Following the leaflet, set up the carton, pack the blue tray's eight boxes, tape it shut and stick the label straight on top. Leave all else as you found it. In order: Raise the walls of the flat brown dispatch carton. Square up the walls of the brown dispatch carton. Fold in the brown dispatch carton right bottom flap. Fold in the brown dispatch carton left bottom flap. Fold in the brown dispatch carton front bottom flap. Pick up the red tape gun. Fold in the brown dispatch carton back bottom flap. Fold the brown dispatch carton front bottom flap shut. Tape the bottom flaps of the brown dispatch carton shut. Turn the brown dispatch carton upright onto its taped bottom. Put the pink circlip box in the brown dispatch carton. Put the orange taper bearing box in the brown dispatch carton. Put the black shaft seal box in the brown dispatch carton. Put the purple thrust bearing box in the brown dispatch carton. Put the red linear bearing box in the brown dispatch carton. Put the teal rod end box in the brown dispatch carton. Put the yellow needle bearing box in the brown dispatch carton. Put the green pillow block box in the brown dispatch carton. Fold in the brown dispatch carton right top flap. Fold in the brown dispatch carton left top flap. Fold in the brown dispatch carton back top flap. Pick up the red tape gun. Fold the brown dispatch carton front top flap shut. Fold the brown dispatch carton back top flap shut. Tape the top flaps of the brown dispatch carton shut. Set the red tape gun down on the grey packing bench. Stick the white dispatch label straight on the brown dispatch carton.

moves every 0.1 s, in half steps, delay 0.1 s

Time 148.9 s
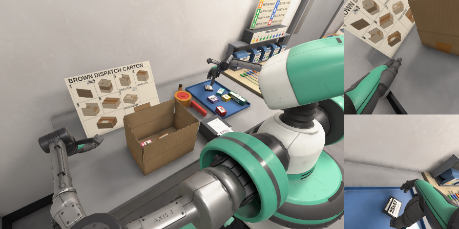C541 R577655518487599498497502600082t515498624i524595626m507595626r490540566l479539560e647597436 L429654343505597476521476405030t555396574i527356597m505347602r483355597l461377585e479588264

hold
hold
R498530497500502500500
R496560495
R499566496
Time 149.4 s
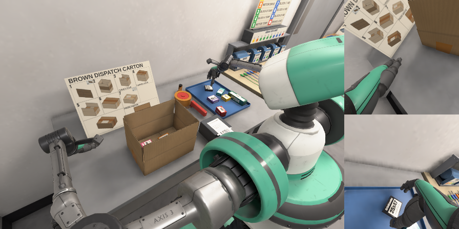C541 R577657518487599498498502600082t515498624i524595626m507595626r490540566l479539560e646598436 L429654343505597476521476405030t555396574i527356597m505347602r483355597l461377585e479588264

R500548500
R500528500
R499514498
R502504499
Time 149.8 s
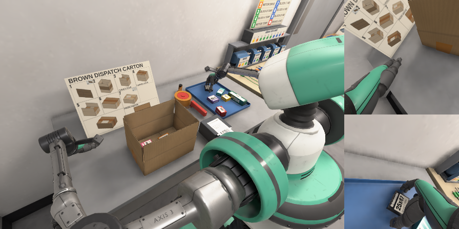C541 R576668517487599498498502600082t515498624i524595626m507595626r490540566l479539560e645602436 L429654343505597476521476405030t555396574i527356597m505347602r483355597l461377585e479589264

hold
hold
Rt500503500i500498500m499497500
R500502500t500505500i500496500m499495500
Ri500496500
